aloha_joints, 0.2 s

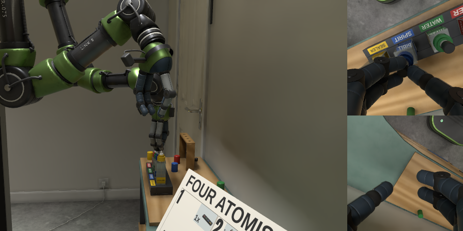R joints 11 -4 132 -27 -96 -147, 421 -340 1139, 0 0 -100, -57 82 0, 28, tips 0 -23 145, 12 22 146, -12 22 147. L joints -39 14 82 -35 -100 -87, 470 -35 971, -6 -7 -100, 51 86 -9, 2, tips 0 11 145, 12 -7 145, -12 -9 146. Torso joints 815. Base. Camera 346 -1087 1251, 16 97 -16, 99 -15 3
[-0.688, 0.246, 1.426, -0.613, -1.748, -1.512, 0.01, 0.000, 0.011, 0.145, 0.012, -0.007, 0.145, -0.012, -0.009, 0.146, 0.198, -0.069, 2.307, -0.467, -1.680, -2.560, 0.22, 0.000, -0.023, 0.145, 0.012, 0.022, 0.146, -0.012, 0.022, 0.147, 0.815, 0.000, 0.000, 0.000]

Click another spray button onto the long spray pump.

[-0.688, 0.248, 1.402, -0.611, -1.732, -1.500, 0.00, 0.000, 0.004, 0.142, 0.012, -0.003, 0.143, -0.012, -0.004, 0.144, 0.198, -0.068, 2.306, -0.467, -1.680, -2.560, 0.22, 0.000, -0.023, 0.145, 0.012, 0.022, 0.146, -0.012, 0.022, 0.147, 0.815, 0.000, 0.000, 0.000]
